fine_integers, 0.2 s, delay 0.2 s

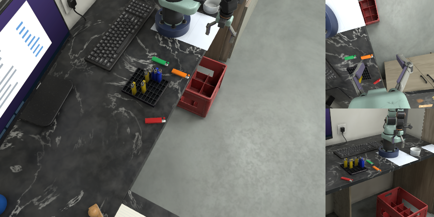R 169 268 212, 0 -1 -100, -3 100 -1, 81. Camera 905 399 991, -42 -21 -88, -45 89 0
16937,26823,21172,-483,31399,-204,8101

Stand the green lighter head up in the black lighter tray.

19114,20839,17004,-8102,30851,-4247,4140
